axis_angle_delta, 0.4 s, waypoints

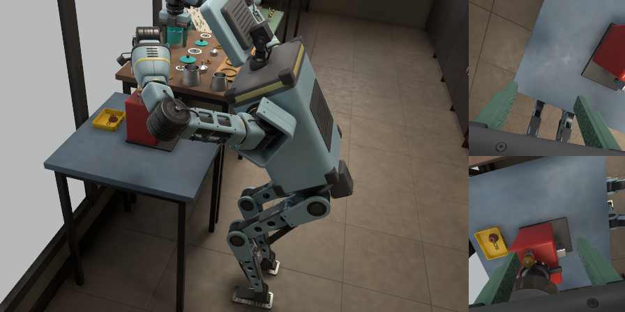R 503 -138 1143, 0 0 -100, -100 1 0, 70. L 462 229 1092, 0 1 -100, 19 -98 -1, 70. Base. Camera -56 1448 1837, 13 -79 -59, -97 -23 9

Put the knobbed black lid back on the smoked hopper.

right position: -3.8 -8.4 -1.3; rotation: -0.97 0.22 -0.11 0.2
left position: 0.0 0.0 0.0; rotation: 0.94 -0.34 -0.02 0.1
base: 0.0 0.0 0.0
